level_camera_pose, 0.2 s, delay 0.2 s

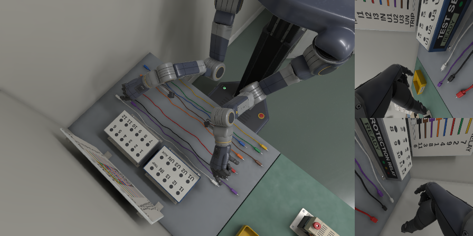R -261 932 474, -55 68 49, -67 0 -74, 62, tips 15 -6 124, 16 98 125, 6 44 74, -10 40 66, -21 39 60. L 155 934 102, 55 68 -49, 67 0 75, 63, tips 15 6 125, 16 -99 126, 6 -43 74, -10 -40 66, -22 -39 60. Base. Camera 1082, -4 94 34, 100 5 0
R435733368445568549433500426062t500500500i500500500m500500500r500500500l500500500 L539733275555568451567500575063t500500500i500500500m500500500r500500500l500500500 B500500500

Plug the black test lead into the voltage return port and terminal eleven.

R424748379445568549433500425033t500521500i500480500 L538749276554568451568500574037t500481500i500519500l501500501
